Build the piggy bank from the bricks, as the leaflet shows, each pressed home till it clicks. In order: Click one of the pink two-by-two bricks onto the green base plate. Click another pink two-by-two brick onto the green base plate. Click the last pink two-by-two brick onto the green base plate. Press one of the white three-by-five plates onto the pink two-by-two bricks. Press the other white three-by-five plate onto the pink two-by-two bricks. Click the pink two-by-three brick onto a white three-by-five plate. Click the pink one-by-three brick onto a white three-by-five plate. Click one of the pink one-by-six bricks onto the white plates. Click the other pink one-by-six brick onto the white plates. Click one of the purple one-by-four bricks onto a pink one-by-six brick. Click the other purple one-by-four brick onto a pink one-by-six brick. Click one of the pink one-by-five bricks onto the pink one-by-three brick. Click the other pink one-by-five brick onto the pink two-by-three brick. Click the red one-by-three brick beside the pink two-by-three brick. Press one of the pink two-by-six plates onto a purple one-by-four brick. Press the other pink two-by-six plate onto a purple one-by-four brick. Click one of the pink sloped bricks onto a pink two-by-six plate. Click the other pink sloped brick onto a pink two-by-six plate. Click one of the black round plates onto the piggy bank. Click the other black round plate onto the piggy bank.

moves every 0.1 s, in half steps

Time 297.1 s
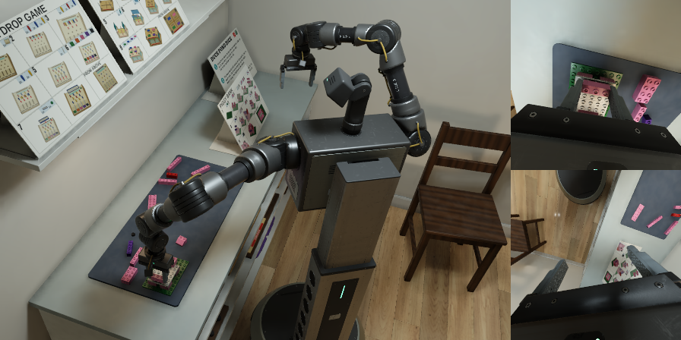C541 R553747667500600500403500477110e615671628 L434855507500600500405500531047e468736489

hold
hold
L500500500500500498500
L500502500
L500504500
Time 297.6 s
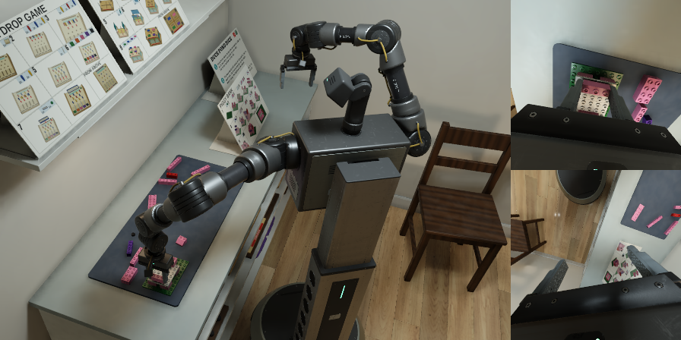C541 R553747667500600500403500477110e615671628 L434855507500600500405500531047e468737489

L500506500
L502508498
L502510498
L502514498
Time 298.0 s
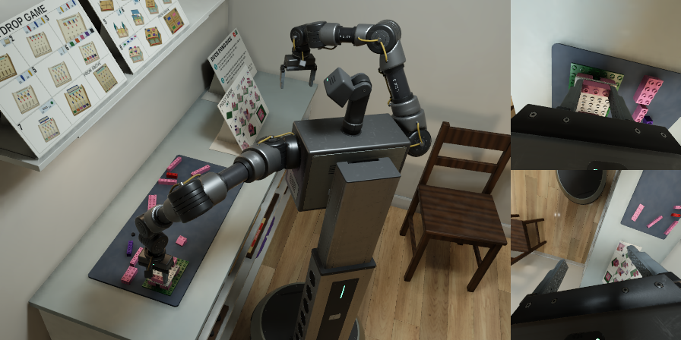C541 R553747667500600500403500477110e615671628 L434856507500600500405500531047e468738489

L502514498
L502512500
hold
hold
L502506500
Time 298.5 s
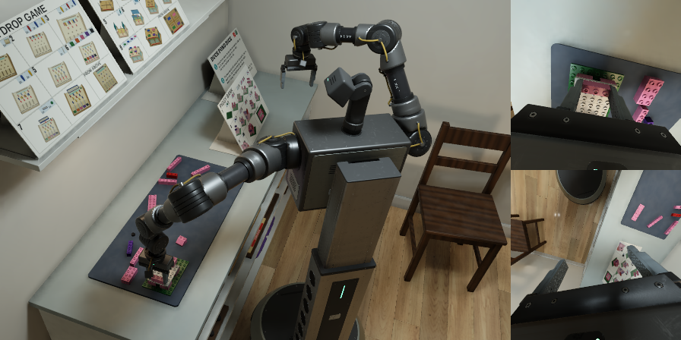C541 R554747667500600500403500477110e615671628 L434857507500600499405500531047e467738489

L502500500502500498510
L502500498502500498509
hold
hold
